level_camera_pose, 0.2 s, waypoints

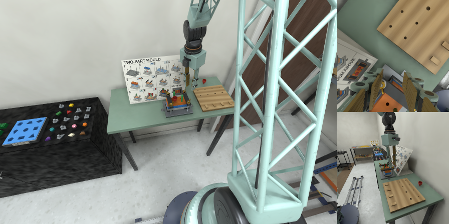R 145 566 711, 7 100 6, 66 0 -75, 42. Camera 726, 0 76 64, 100 0 0
R536641428507600506566500425042

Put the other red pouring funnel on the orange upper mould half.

R546645437508600505558500418042
